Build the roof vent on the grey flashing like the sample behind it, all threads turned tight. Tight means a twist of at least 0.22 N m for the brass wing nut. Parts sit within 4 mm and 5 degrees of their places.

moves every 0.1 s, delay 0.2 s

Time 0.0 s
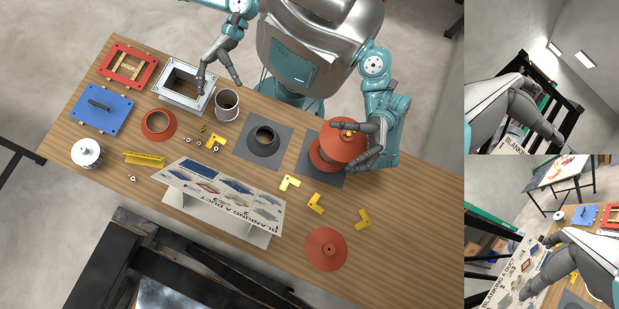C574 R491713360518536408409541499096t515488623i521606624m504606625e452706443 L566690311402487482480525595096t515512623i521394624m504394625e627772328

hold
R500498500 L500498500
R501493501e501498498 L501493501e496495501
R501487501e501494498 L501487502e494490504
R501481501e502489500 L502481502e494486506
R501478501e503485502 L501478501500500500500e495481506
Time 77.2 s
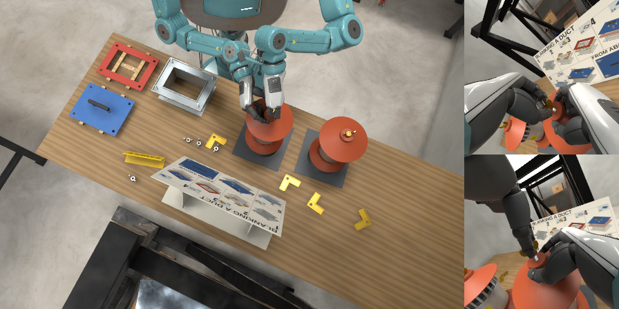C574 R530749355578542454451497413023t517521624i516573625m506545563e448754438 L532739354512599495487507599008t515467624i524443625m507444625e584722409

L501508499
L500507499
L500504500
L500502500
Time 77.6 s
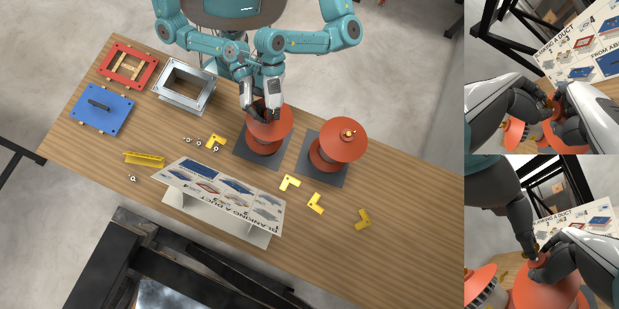C574 R530749355578542454451497413023t516521624i516573625m506545563e448754438 L532741354513599495487507599008t515466624i524443625m507444625e584722409

hold
hold
L501501500500501500500t501495499i499503499m500503499
Lt500499500i500500501m500501500
Lt500501500i500499500m500499500
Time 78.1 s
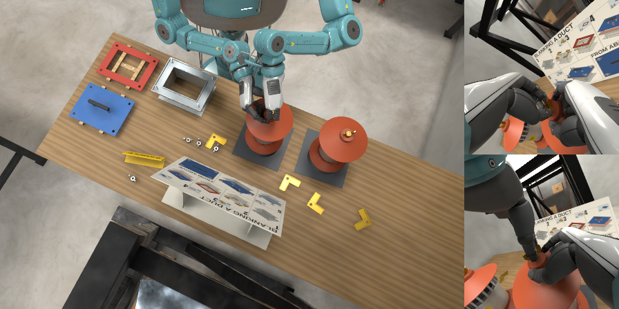C574 R530749355578542454451497413023t516521624i516573625m506545563e448754438 L532742354513599494487507599007t515466624i524443625m507444625e584723409

L500501500501501501500t500502500i500498500m500498500
L501501499502500503500t500502500i500498499m500497500
L501501499502499505500t500503500i500497500m500497500
L501501499503499507500t500508500i500490500m500489500
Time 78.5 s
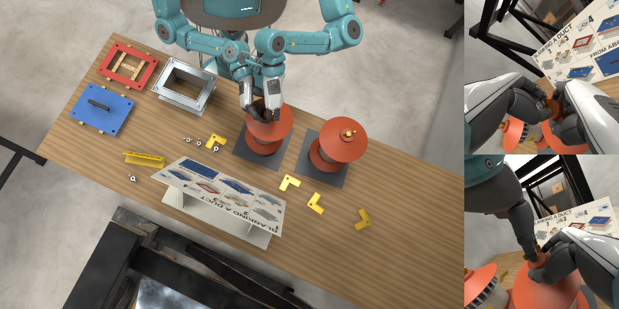C574 R530749355578542454451497413023t516521624i516573625m506545563e448754438 L532742354513599494489507599010t515468624i524441626m507443625e585723410

L503500498503499507500t500513500i500485500m500485500
L511501491503499506500m500486500
L517502485502499505500t500506500e513496503
L515502482
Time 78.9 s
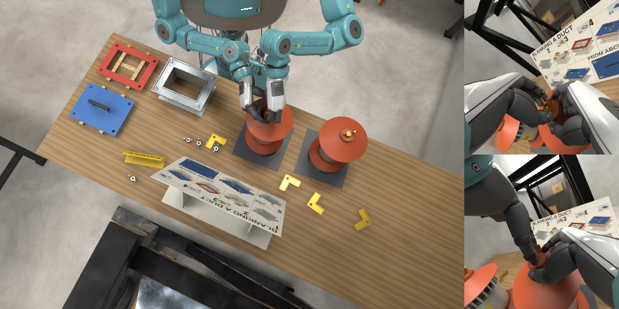C574 R530749355578542454451497413023t516521624i516573625m506545563e448754438 L532742354505600498487503599023t515473624i524434626m507436625e586724411

L509501482
L502500481
Rt496516497i502483496 L495500481
L488500484t499496500
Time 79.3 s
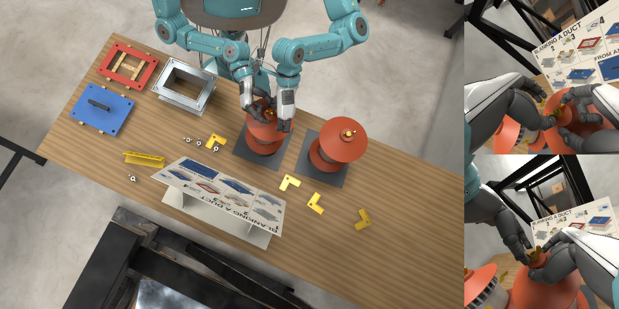C574 R530749355578542454451497413023t516521624i516573625m506545563e448754438 L537743348500600501486499599044t516484625i524425626m507425625e589722411

L483500489t500495500
L482500497
L482501504t503496499
L486501511t504498499
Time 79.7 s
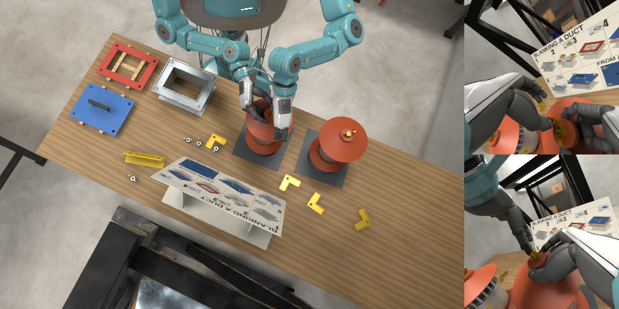C574 R530749354578542454450497413023t516521624i516573625m506545563e448754438 L534743341500600500486500599043t512483625i524425626m507425625e584721408

L492501516t505500500
L499501519t504503501
L506502519t503504501
L513501515500499500500t502506501
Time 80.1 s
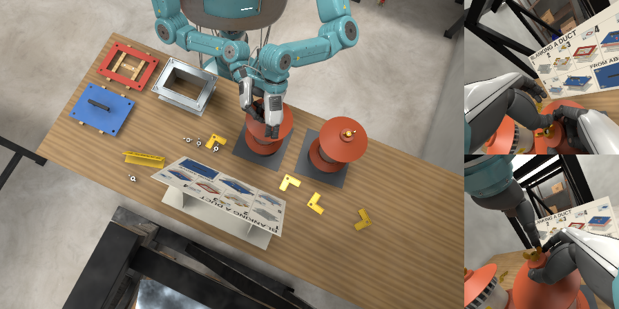C574 R530749354578542454450497413023t516521624i516573625m506545563e448754438 L528743343500600500486500599037t513477623i524425626m507425625e581722408

L517501509t500506500
L519501502t498506500
L518501495t496504500
L513500488t495502500
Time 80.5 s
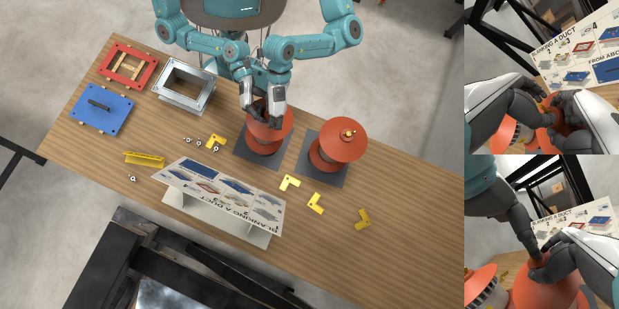C574 R530749355579542454451497413023t516520624i516572625m506545563e449754438 L531743350499600500485500599039t520479624i524425626m507425625e586724411

L508500483t494500500
L501500481t494497500
L494500481t496495500
L488500485500499500500t498494500e486492491
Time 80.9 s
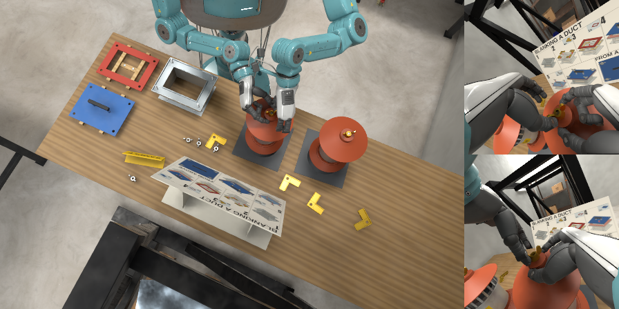C574 R530749355578542454450497413023t516521624i516573625m506545563e449754438 L537743347500600500485500599047t517487625i524425626m507425625e589723411

L483500490t500493500
L482500497t503493500
L483501505
R500504500 L487501512t506497500
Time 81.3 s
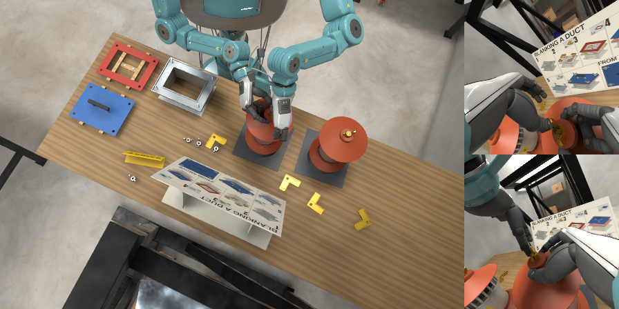C574 R530749354578542454450497413023t516521624i516573625m506545563e448754438 L534743341500600500484500599044t510484624i524425626m507425625e584721408

L492501517t506500500
L500501519t506502500
L507502518t504504500
L514502514t502506500
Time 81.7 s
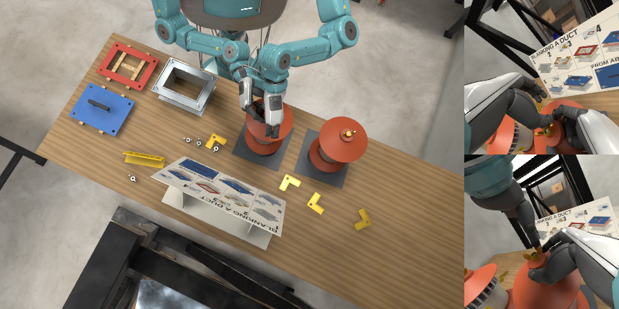C574 R530749354578542454450498413023t516520624i516572625m506545563e448754438 L528743345499600500484500599036t514476624i524425626m507425625e581722408

L517502509t499507501
L519501501t497506501
L518500494t495505500
L513500487500499499500t494503500
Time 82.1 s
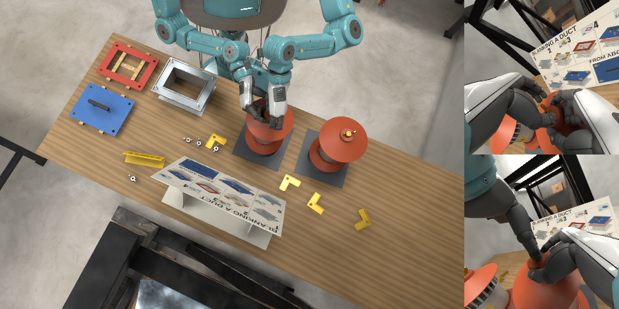C574 R530749355579542454451498413023t516520624i516572625m506545563e449754438 L532743351499600500484500599039t520479624i524425626m507425625e586724411

L507500482t494500500
L499500480t495497500
L493500482t497494499
L486500486t499492499
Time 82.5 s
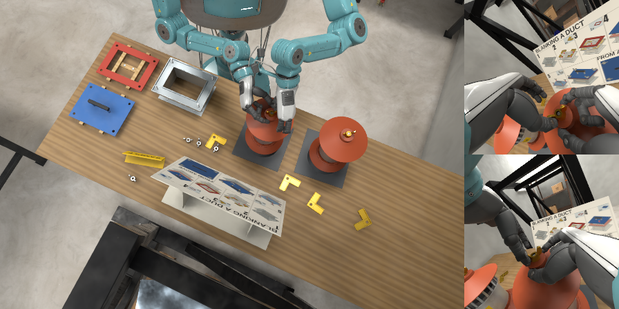C574 R531749354578542454450497413023t516520624i516572625m506545563e449754438 L538743347500600500483500599048t516488625i524425626m507425625e588723411

L483500491t501492499
L481500499t503493500
L483501507t504495500
L488501513t505498501
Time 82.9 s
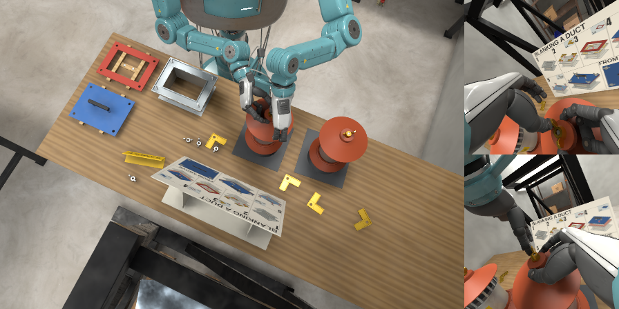C574 R530749354578542454450497413023t516520624i516572625m506545563e448754438 L533743341500600500483500599043t510483624i524425626m507425625e582721408

L494501517t506500501e503503502
L501502519t505503501e510504505
L508502518t504505501
L515502514501499500500t502507501
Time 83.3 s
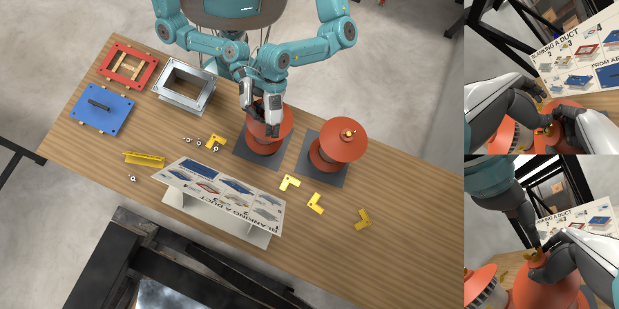C574 R530749354578542454450497413023t516520624i516572625m506545563e448754438 L529743344500600500483500599036t513476624i524425626m507425625e581722408

L518501508t499508501
L519501499t497506500
L517500492t495504500
L512500486t494502499
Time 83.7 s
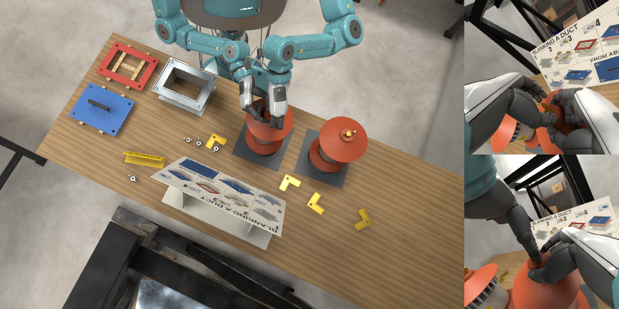C574 R531749355579542454451497413023t516520624i516572625m506545563e449754438 L533743351500600500483500598041t521481625i524425626m507425625e586724411

L506500481t494499499
L498500480t495496499
L491500482t497494500
L486500487t499493500
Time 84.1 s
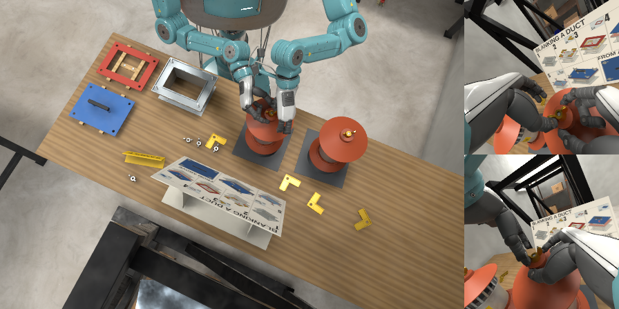C574 R531749354578542454450497413023t516520624i516572625m506545563e449754438 L538744348500600501483499598048t517488625i524425626m507425625e588723411

L483500493499499500500t501493500
L482500501t503494500
L484501508t505495500
L489501514t506498500
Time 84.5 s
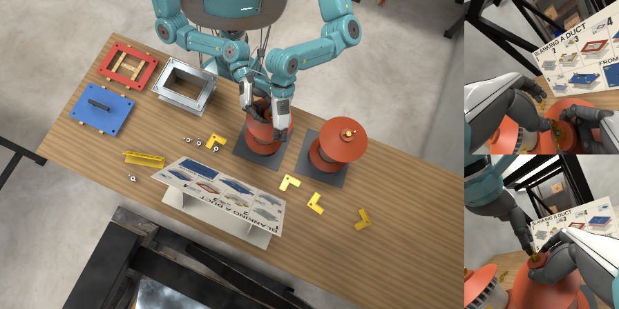C574 R530749354578542454450497413023t516520624i516572625m506545563e448754438 L533743341500600500482500598043t510483624i524425626m507425625e582721408

L495501518t506500500
L503501519t505503501
L510502517t503505501
L515502512t501507501e518502507
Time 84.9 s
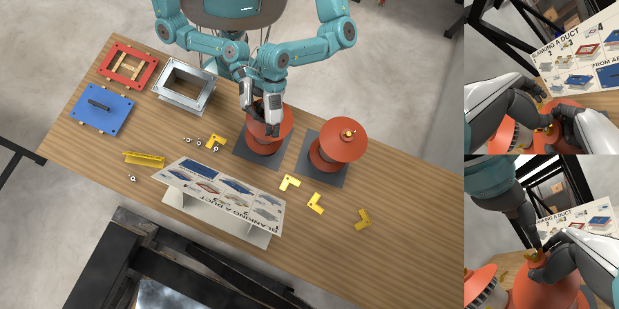C574 R530749354578542454450498413023t516520624i516572625m506545563e448754438 L528743346500600500482500598036t514476623i524425626m507425625e580723408

L517501507t498507501
L513500502t496506500
Lt495504500
Rt498517496i501485497 Lt494502500
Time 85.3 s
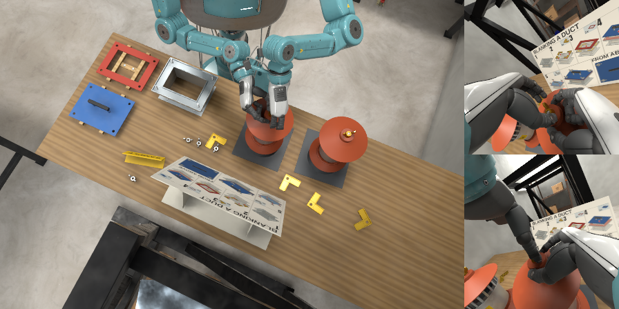C574 R531749355579542454451498413023t516520624i516572625m506545563e449754438 L532744351500600500482500598040t520480624i524425626m507425625e586724411

L501501500t494500500
Lt495498499
Lt496497499
Lt497497499
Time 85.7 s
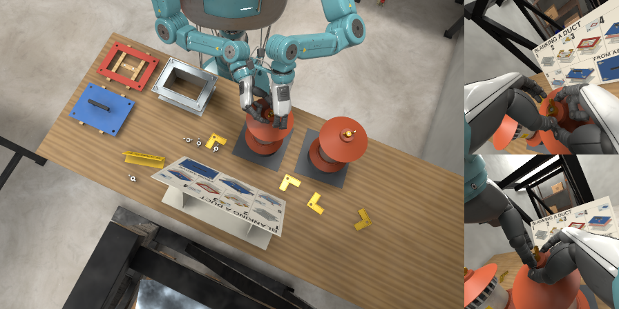C574 R531749354579542454451497413023t516521624i516573625m506545563e449754438 L535744351500600500482500598046t516486625i524425626m507425625e587724411

Lt497497500
Lt498497500
Lt498496500
hold
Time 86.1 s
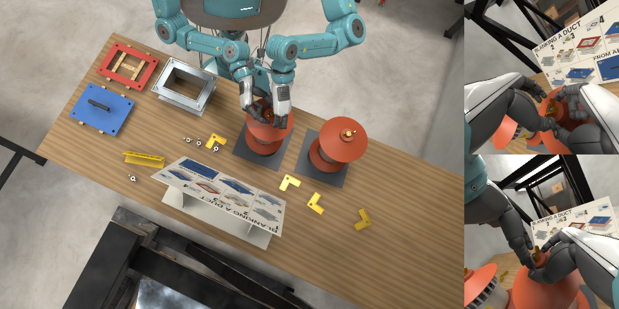C574 R531749355578542454451497413023t516521624i516573625m506545563e449754438 L535744351500600500482500598044t514484624i524425626m507425625e588724412

Lt499496500
hold
hold
L500500499t500497499i500501500m500501500
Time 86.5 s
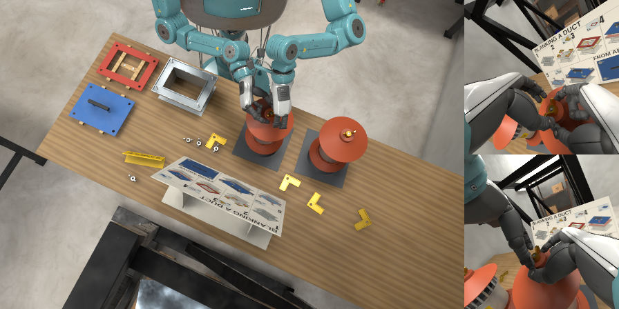C574 R531749355578542454451497413023t516521624i516573625m506545563e449754438 L535744351500600500482500598043t514483624i524425626m507425625e588724412

R499507500t498525493i502475493 L498499500499502500500t501499500i500507500m500506500
R499510500t499531490i503470490 L496497501498503500500i500512500m500512500
R499512500t499532489i504468489 L496498502498503501500t501495499i499501499m499501499
R499514499t498532489 L496499502499503501500t502482497i499505498m499505498
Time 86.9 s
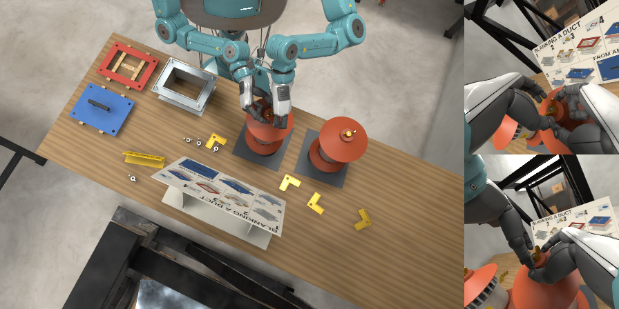C574 R531749355579541454451497413023t517521624i516573625m506545563e449754438 L534744351500600499483501598040t514482624i524427626m507427625e588724412

L498500502t503471493i498510497m499509496
L499500502t500500501i500503501m500503501
L501501502t499510502i501500501m500501502
R500509499 L501501502500501500500t499501501i501499501m500500501
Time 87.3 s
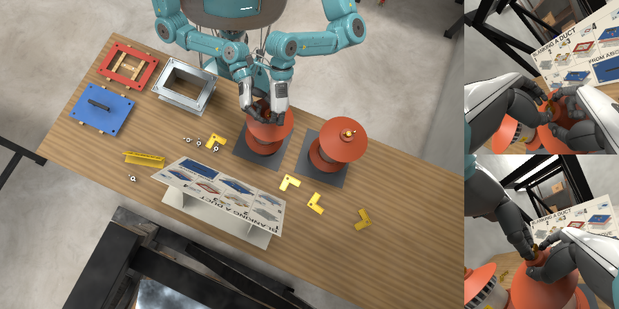C574 R530751355579541454451498413022t522522624i524573626m506545563e448754439 L533743353499600497487503599016t516467622i523436624m506436623e588724412

L500501501500508500500t501482495i499507498m500507497
L500500500500515500500t503469488i498513495m500512494
L501500499500519500500t499504501i500499500m500498501
L501500498500520500500t499505502i500501500m500496502
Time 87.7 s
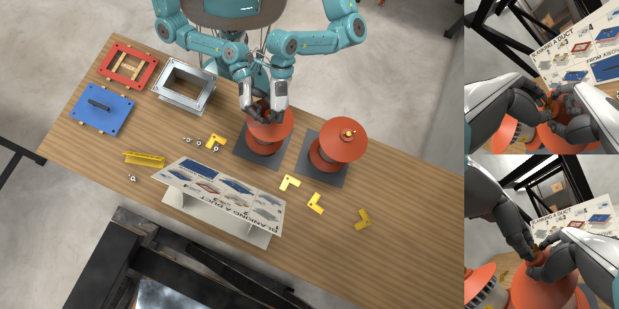C574 R530751355579541454451498413022t522522624i524573626m506545563e448754438 L533743354499600497491503600012t516465623i524438625m506439624e589725413

L500500497500520500500m500495503
L500501498500519500500
L500501499500519500500t498502501i500501500
L500501499500520500500
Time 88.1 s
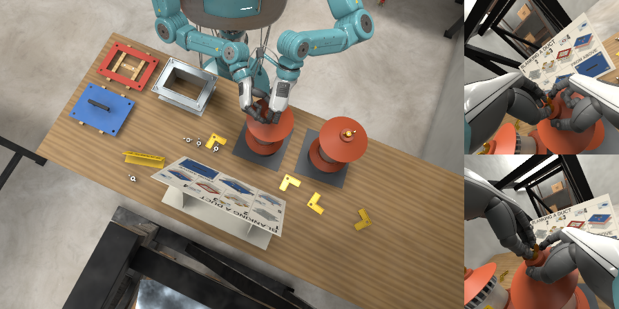C574 R530751355579541454451498413022t522522624i524572626m506545563e448754439 L533742354499600497516503599009t517463622i523438625m506439624e595724415

L500501498500520501500
L500501498500520501500t499502500m500499500
Rt494532489 L500501499500519500500i501500500
L500501499500519500500t499501500
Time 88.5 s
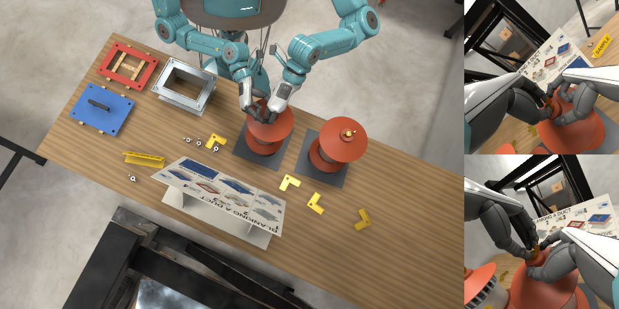C574 R530751355579541454451498413022t522522624i524572626m506545563e448754439 L533742353498600498546503589012t516466624i523438625m506439624e598722416

L500501499501520500500t498501500
L500501499501520500500t499498500i500501500m500501500
R500509499 L499501499500520500500
L499501499500520500500
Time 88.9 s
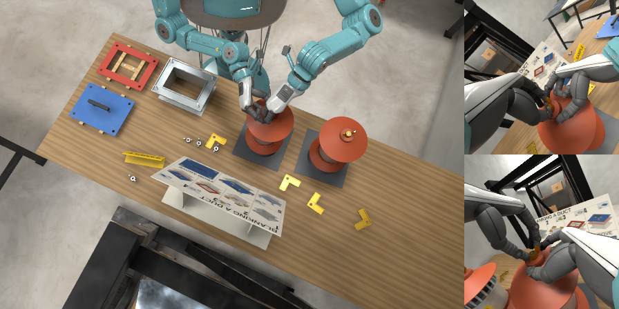C574 R530751355579541454451498413022t522522624i524572626m506545563e448754439 L532742353497600499569503572015t517468624i524437625m506438624e600721416

L499501499500520500500t498498499
Rt495532490i495467488 L499501499500519500500
L499501499500520500500t497499500m500499501
Rt497532489i499467488 L499501499500520500500i501501500
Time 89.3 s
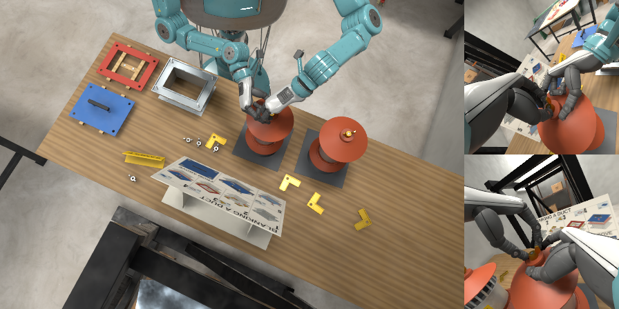C574 R530751355579541454450498413022t523522624i524572626m506545563e448754439 L532742353497600499587503549015t518468624i523437625m506439624e598719414

Rt501530490i505469490 L500501499500520500500
Rt500527492i504473492 L500502499500519499500
Rt499525493i502475493 L500502499500512499500t495499500
L500502500
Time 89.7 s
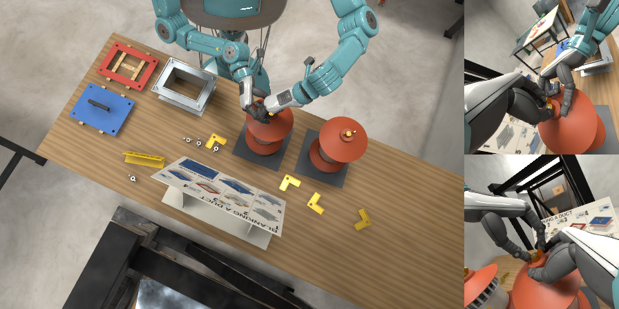C574 R531750354579540453451495413022t519522624i516573625m506545563e448754438 L532742353496600500597503523016t519469625i523436626m506438625e594717411

Lt495500500
Lt495500499m500499500
Rt498526493i501474492 L500501499500500500500
hold
hold
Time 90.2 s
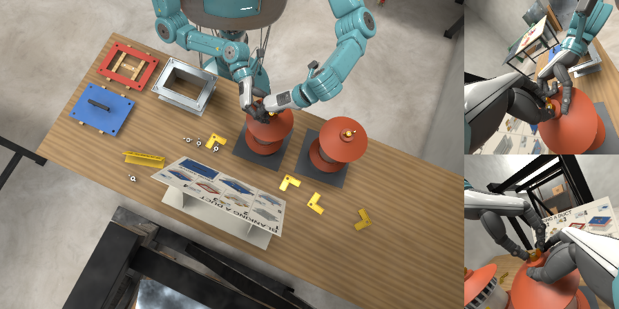C574 R530750355579540453450495413022t520521624i518573626m506545563e448754439 L532742352497600500599503513017t520469625i523436626m506438625e592716410

hold
L500501499500500500500
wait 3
L501501499500500500500
Rt498528491i501473491 L501501500501494500500t498499500
L501501500501487500500t500501500i500499500
L501501500501483500500m500499500
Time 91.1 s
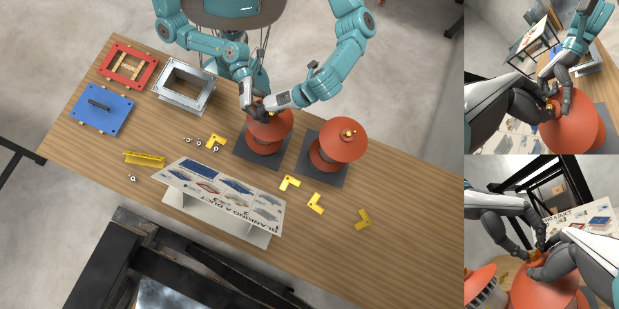C574 R530750355578540453450495413023t520521625i518572625m506545563e448754439 L531742352497600500599503514018t520470624i523437625m506437625e592716410

Rt498530490i502470490 L501501500500481500500
Rt498531490 L501501500500481500500
L501501500500483501500i500499500m500499500
L501500499500489501500t498500500m500499500
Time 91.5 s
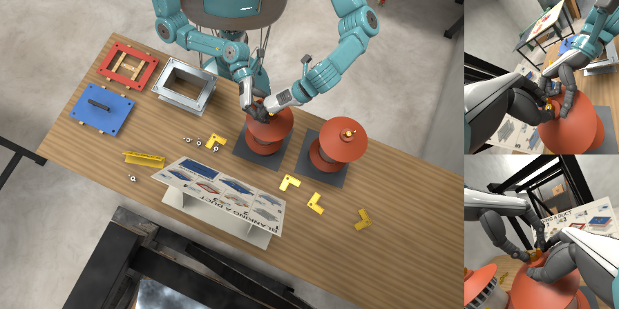C574 R530750354578540453450495413022t520521624i517572625m506545563e448754439 L532742353497600500593503537019t520471624i523436626m506437625e596718413

Lt497500500
Lt496500500
Rt498530491i501471490 L500501498
Rt498523494i501477494 L500499498t498503500i500497500m500497500
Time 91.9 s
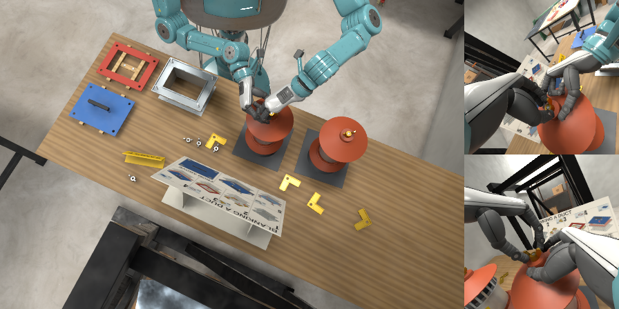C574 R530750355579540453450496413022t520521624i518572625m506545563e448754439 L532742353497600499586503552020t518471624i523435626m506436625e598720415

R499510500t499508499i500492499 L501490499t499505500i500495500m500495500
R499508500t500499500i500501500 L502480499
R500505499 L506470499
R500502499t499499500i499502500 L511464499
